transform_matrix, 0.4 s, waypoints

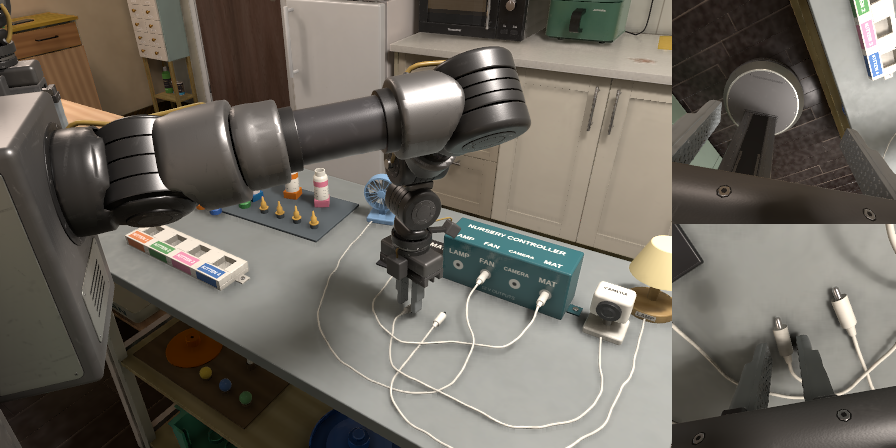R 214 -639 26, 0 0 -100, -92 -39 0, 24. L 383 -55 366, 0 0 -100, 0 -100 0, 110. Base. Camera -495 -328 665, 83 -21 -52, -27 -96 -5
right matrix: 0.391 -0.920 -0.003 0.214 -0.920 -0.391 0.002 -0.639 -0.003 0.002 -1.000 0.026; gripper: 0.024
left matrix: 1.000 0.000 0.000 0.383 0.000 -1.000 0.001 -0.055 0.000 -0.001 -1.000 0.366; gripper: 0.110
base: 0.000 0.000 0.000

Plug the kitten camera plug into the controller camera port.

right matrix: 0.391 -0.920 -0.001 0.213 -0.920 -0.391 0.000 -0.638 0.000 0.001 -1.000 0.014
base: 0.000 0.000 0.001
